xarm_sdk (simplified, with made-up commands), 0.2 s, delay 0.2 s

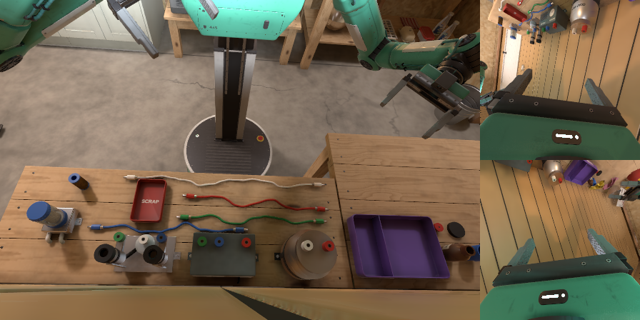R 435 -99 616, 57 63 -53, -67 73 15, 110. L 434 408 423, 61 -67 -42, 73 68 -2, 110. Base. Camera 800 -25 880, -45 6 -89, -1 100 7
right.set_servo_cartesian([435.0, -99.0, 616.0, 164.4, 56.9, -150.4])
right.set_gripper_position(850)
left.set_servo_cartesian([433.6, 408.5, 422.6, -177.2, 65.4, 135.2])
left.set_gripper_position(850)
base.move(0.0, 0.0, 0.0)

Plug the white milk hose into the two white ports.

right.set_servo_cartesian([433.6, -104.2, 616.1, 164.1, 57.0, -150.6])
left.set_servo_cartesian([432.4, 404.1, 424.6, -177.8, 65.3, 134.8])
base.move(-0.2, -0.1, 0.0)
